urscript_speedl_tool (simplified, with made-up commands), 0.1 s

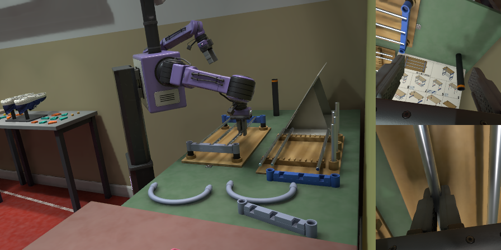R 204 491 1498, 2 100 1, -89 1 45, 11. L 124 170 1915, 37 92 -12, 32 0 95, 94. Base. Camera 543, -3 27 96, 99 12 0

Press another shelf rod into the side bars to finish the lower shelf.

right: speedl(in_tool([0.000, 0.000, -0.080, 0.06, -0.06, 0.00]), a=5)
right: rq_move(255)
left: speedl(in_tool([0.000, 0.000, 0.000, 0.00, 0.00, 0.00]), a=5)
left: rq_move(0)
set_base([0.000, 0.000, 0.00])
